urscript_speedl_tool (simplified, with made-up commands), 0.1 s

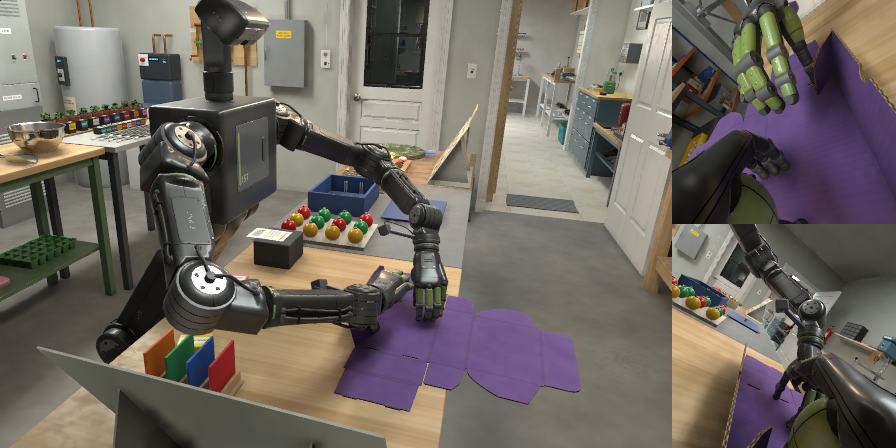R 123 548 995, 18 82 54, 42 -56 71, 96, tips 14 -10 123, 21 104 125, 4 104 126, -13 104 122, -28 103 103. L 216 600 1068, 0 100 -1, 0 1 100, 56, tips 16 -8 124, 21 -78 125, 4 -81 125, -12 -83 122, -27 -82 111. Base. Camera 617, 1 34 94, 100 -3 0

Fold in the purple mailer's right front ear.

right: speedl(in_tool([0.048, 0.013, -0.002, 0.00, 0.00, 0.00]), a=5)
right: rq_move(0)
right: set_thumb([0.002, 0.010, 0.007])
right: set_index([0.000, 0.000, 0.000])
right: set_middle([0.000, 0.000, 0.000])
right: set_ring([0.000, 0.000, 0.000])
right: set_little([0.000, 0.000, 0.000])
left: speedl(in_tool([0.000, 0.000, 0.000, 0.00, 0.00, 0.00]), a=5)
left: rq_move(106)
left: set_thumb([0.000, 0.000, 0.000])
left: set_index([0.000, 0.000, 0.000])
left: set_middle([0.000, 0.000, 0.000])
left: set_ring([0.000, 0.000, 0.000])
left: set_little([0.000, 0.000, 0.000])
set_base([0.000, 0.000, 0.00])
